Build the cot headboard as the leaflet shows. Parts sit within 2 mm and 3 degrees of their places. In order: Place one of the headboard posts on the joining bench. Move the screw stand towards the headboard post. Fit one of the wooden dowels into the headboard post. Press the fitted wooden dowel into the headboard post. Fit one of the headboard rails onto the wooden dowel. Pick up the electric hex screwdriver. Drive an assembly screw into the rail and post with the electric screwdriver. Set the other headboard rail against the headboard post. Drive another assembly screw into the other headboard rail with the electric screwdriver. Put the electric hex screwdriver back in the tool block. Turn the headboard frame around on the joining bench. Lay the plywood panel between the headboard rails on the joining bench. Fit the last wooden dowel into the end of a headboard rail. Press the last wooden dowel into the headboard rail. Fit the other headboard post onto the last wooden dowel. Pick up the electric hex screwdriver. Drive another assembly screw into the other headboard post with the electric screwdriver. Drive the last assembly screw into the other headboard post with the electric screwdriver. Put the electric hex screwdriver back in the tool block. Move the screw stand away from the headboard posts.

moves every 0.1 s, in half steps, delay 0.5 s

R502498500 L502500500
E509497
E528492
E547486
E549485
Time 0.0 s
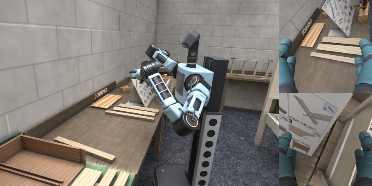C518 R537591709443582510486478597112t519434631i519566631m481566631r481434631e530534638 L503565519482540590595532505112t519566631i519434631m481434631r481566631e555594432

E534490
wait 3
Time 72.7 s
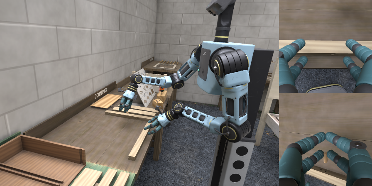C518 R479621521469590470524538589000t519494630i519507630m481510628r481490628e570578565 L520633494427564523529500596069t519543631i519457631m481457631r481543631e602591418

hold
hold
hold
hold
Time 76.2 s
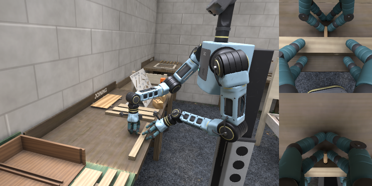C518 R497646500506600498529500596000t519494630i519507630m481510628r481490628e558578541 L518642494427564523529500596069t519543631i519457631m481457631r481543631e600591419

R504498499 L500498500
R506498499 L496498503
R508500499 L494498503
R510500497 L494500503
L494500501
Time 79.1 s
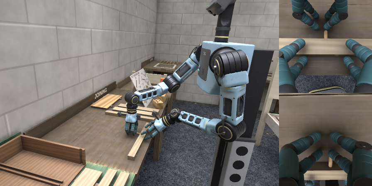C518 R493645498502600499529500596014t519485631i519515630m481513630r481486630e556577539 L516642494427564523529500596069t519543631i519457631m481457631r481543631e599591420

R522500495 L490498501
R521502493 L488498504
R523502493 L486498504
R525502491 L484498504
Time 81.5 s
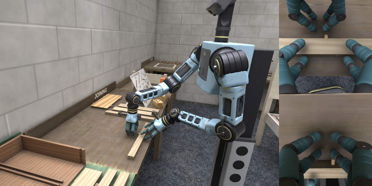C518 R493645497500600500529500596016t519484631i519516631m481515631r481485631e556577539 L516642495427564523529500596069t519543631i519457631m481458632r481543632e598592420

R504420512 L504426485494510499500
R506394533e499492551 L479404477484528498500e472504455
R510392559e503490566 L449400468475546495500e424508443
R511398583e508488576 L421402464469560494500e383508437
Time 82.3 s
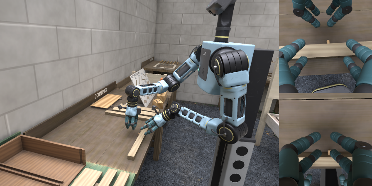C518 R493631502499600499529501596016t519484631i519516631m481516631r481485631e556576545 L513629491431567527540506591070t519543631i519457631m481457631r481543631e595592414

R510462543 L402404460463572493500
L400402461465570493500
L404406462467566494500
L434430472477548495500
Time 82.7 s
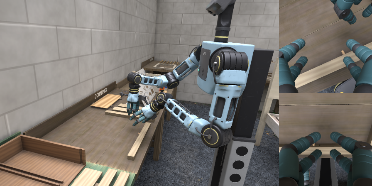C518 R494617515499600499529501596016t519484631i519516631m481516631r481485631e558575555 L500617486443574536568518571070t519543631i519457631m481457631r481543631e579592407

L466458484488528498500
R504498499
hold
hold
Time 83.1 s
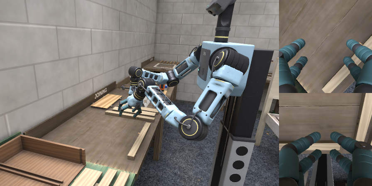C518 R496611522500600499529501596016t519484631i519516631m481516631r481485631e560573561 L485602481461584538590526535070t519543631i519457631m481457631r481543631e554584403

hold
B501500498
B502501491
B504502481
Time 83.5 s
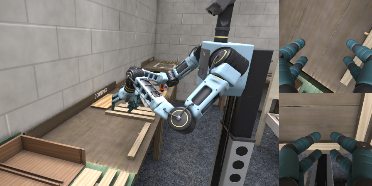C518 R496611523500600500529500596016t519484631i519516631m481516631r481485631e560573561 L478596478469587537595527517070t519543631i519457631m481457631r481543631e542576403

B507502471
B510503461
B512504453
B513504445
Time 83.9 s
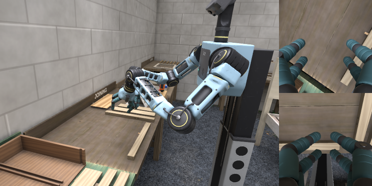C518 R496611523500600500529500596016t519484631i519516631m481516631r481485631e560573561 L478596478469587537595527517070t519543631i519457631m481457631r481543631e542576404

L502498499 B515504438
B517505432
B518505428
B519505424
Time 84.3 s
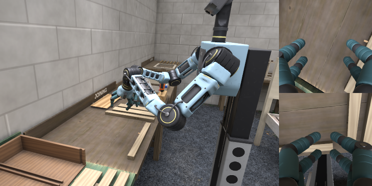C518 R498611533500600500539500592016t519484631i519516631m481516631r481485631e564573565 L476596491473587540596527507070t519543631i519457631m481457631r481543631e533576409

B519505422
B519506421
B519506422
B519505423
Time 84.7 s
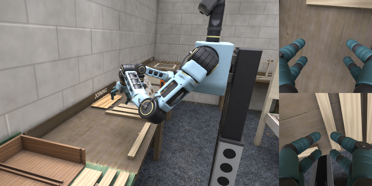C518 R504611553500600500556500583016t519484631i519516631m481516631r481485631e575573571 L475596516481587545596527488070t519543631i519457631m481457631r481543631e516576424

B518505426
B517505430
B516505436
B514504443
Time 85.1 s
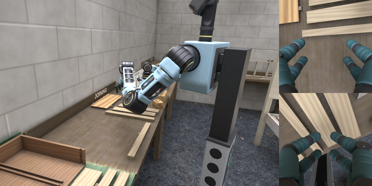C518 R518611575500600500574500567016t519484631i519516631m481516631r481485631e591573575 L480596546492587548590527466070t519543631i519457631m481457631r481543631e498576446

B512503450
B510503458
B508503467
B506502477
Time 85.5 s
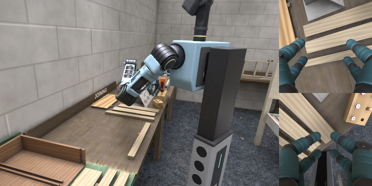C518 R534611593500600500587500549016t519484631i519516631m481516631r481485631e606573576 L491596572503587548580527447070t519543631i519457631m481457631r481543631e486576472

B503501487
hold
hold
hold
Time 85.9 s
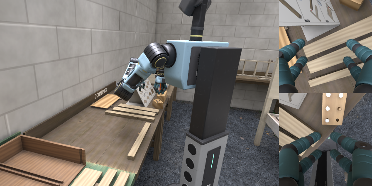C518 R547611602500600500593500536016t519484631i519516631m481516631r481485631e617573575 L501596588510587547572527436070t519543631i519457631m481457631r481543631e482576490

hold
hold
L487524491491522509500
L474548481483544516500
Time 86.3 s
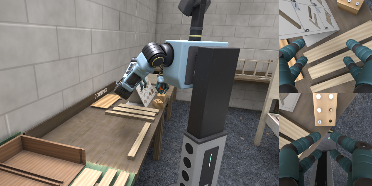C518 R550611603500600500595500532016t519484631i519516631m481516631r481485631e620573574 L504596591512587547569527433070t519543631i519457631m481457631r481543631e481576496

L463568476477562522500
L458574473475570525500
L458576473472572526500
L458576473472572526500
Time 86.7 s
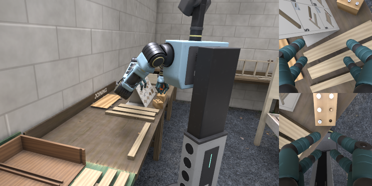C518 R550611603500600500595500533016t519484631i519516631m481516631r481485631e619573574 L504596591512587547569527433070t519543631i519457631m481457631r481543631e481576496

L461576472472572526500
L461576472472572526500
L461576472472572526500
L462572473475568525500
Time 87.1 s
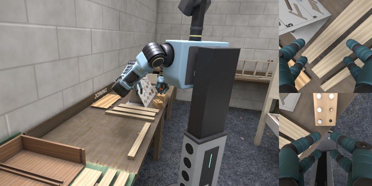C518 R550611603500600500595500533016t519484631i519516631m481516631r481485631e619573574 L498608587514595529535523409070t519543631i519457631m481457631r481543631e477572497

L472552480482548517500
L484528487490526510500
hold
hold
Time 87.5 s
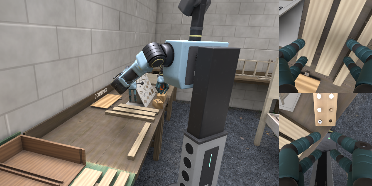C518 R550611603500600500595500533016t519484631i519516631m481516631r481485631e619573574 L492620583508599511498511401070t519543631i519457631m481457631r481543631e476570500

hold
hold
hold
hold
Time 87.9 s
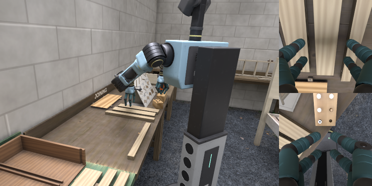C518 R550611603500600500595500533016t519484631i519516631m481516631r481485631e619573574 L487628580501600500472500404070t519543631i519457631m481457631r481543631e477568503

L504500497
hold
hold
L503498499
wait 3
L500532496
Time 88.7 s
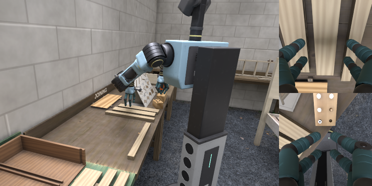C518 R550611603500600500595500533016t519484631i519516631m481516631r481485631e619573574 L487628579500600500472500404070t519543631i519457631m481457631r481543631e477568503

L499564493
L499578493
L498572495
L500558496
L500546496
L501528498
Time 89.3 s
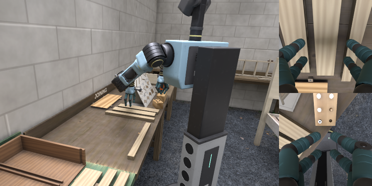C518 R550611603500600500595500533016t519484631i519516631m481516631r481485631e619573574 L487629580500600500472500404070t519543631i519457631m481457631r481543631e477568504

L501514498
Li500499500
hold
Li500498500
